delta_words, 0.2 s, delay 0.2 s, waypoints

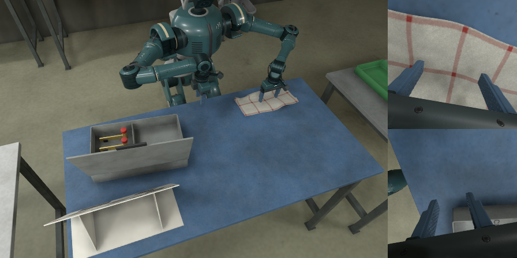R 48 906 933, -1 100 0, 37 1 -93, 45. L 432 1042 1085, 0 100 -1, -93 0 -38, 90. Base. Camera 1075, 1 77 63, 100 -2 0

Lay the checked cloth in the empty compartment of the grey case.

R right 1 tipaway 0 L left 5 down 25 away 11 tipaway 0 B500500500
